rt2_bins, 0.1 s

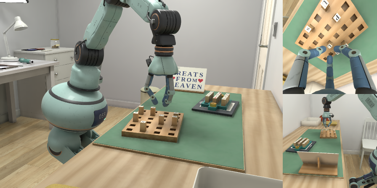R 435 -354 106, 0 1 -100, 95 31 0, 24, tips 0 -20 147, 18 10 147, -17 10 146. Base. Camera 652 -1195 345, -31 92 -24, 94 33 3

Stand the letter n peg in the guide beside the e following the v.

0 122 112 128 129 127 112 210 128 128 128 128 128 128 128 128 128 128 128 128
